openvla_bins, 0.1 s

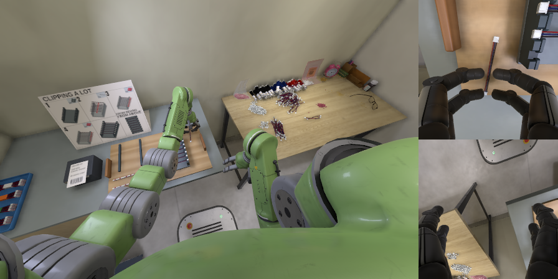R 148 126 630, 0 44 90, -100 -3 2, 126, tips 18 -79 144, 18 78 144, -18 78 144, -18 -78 144. L -116 -57 830, 0 53 85, -96 25 -15, 11, tips 18 13 131, 18 -13 131, -18 -14 131, -18 13 130. Base. Camera 714, 0 -53 -85

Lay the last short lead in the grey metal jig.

128 128 128 128 128 128 255 128 128 128 128 128 128 128 128 128 128 128 128 128 129 129 128 132 137 21 128 128 128 128 128 128 128 128 128 128 128 128 128 128 128
